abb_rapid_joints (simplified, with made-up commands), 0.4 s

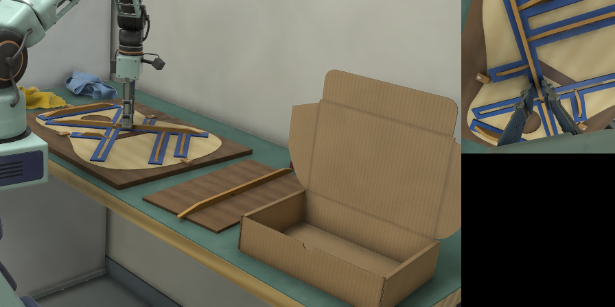R joints -19 56 25 76 -25 54 -92, 527 334 47, -1 0 -100, -62 -78 1, 20. Torso joints 357. Base. Camera -408 -1232 633, 60 72 -34, 78 -62 8
MoveAbsJ [-19.1,55.5,24.8,76.2,-25.1,54.1,-92.2], v10, fine, tool0;
g_MoveTo 20.0;
Set_torso [356.7];
Set_base [0.0,0.0,0.0];

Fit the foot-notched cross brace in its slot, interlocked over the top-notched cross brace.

MoveAbsJ [-18.5,51.2,23.3,78.0,-21.7,55.6,-90.7], v100, fine, tool0;
Set_torso [355.9];
